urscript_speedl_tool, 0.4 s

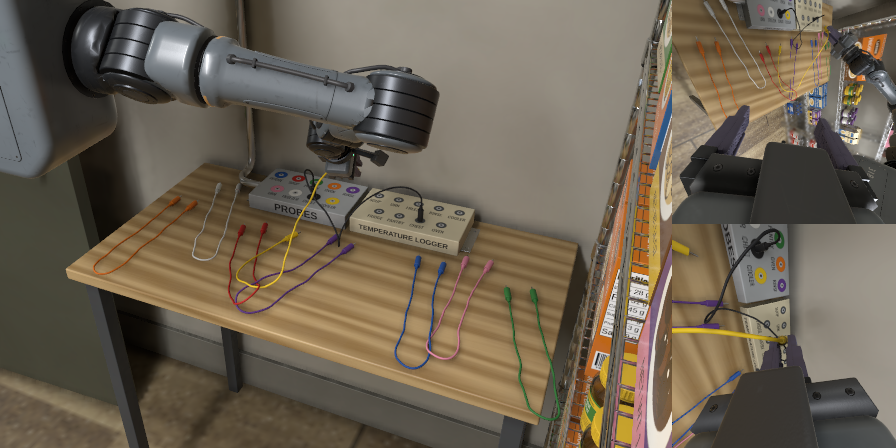R 36 650 1225, 26 69 67, 15 -72 68, 12. L -492 472 1290, 68 68 -26, 48 -69 -55, 94. Base. Camera 844, 0 54 84, 100 0 0

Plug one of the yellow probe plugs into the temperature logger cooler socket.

speedl(in_tool([-0.227, 0.099, 0.095, 0.27, -0.02, 1.51]), a=5) # right
rq_move(253) # right
speedl(in_tool([0.000, 0.000, 0.000, 0.00, 0.00, 0.00]), a=5) # left
rq_move(0) # left
set_base([0.000, 0.000, 0.000])
